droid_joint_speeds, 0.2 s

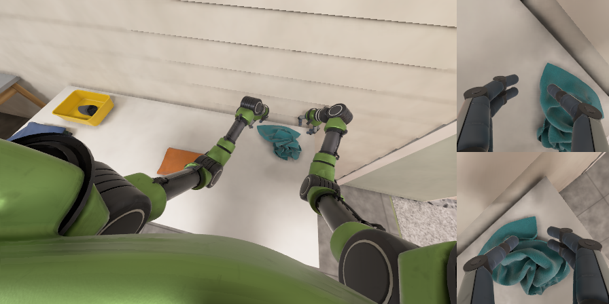R joints 12 31 75 38 -78 109, 727 -293 910, 23 -4 -97, -56 -82 -10, 46, tips 0 -32 145, 12 31 147, -12 31 146. L joints -20 30 77 17 -63 141, 698 -14 907, 21 6 -98, 59 -80 8, 46, tips 0 32 146, 12 -31 147, -12 -31 147. Torso joints 623. Base. Camera 99 13 1610, 47 11 -88, 22 -97 0

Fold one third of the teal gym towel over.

[-0.03, 0.05, -0.18, -0.04, 0.10, -0.10, 0.63, 0.000, 0.000, 0.000, 0.000, 0.000, 0.000, 0.000, 0.000, 0.000, -0.02, 0.24, -0.57, 0.04, 0.29, -0.25, 0.63, 0.000, 0.000, 0.000, 0.000, 0.000, 0.000, 0.000, 0.000, 0.000, 0.000, 0.000, 0.000, 0.00]
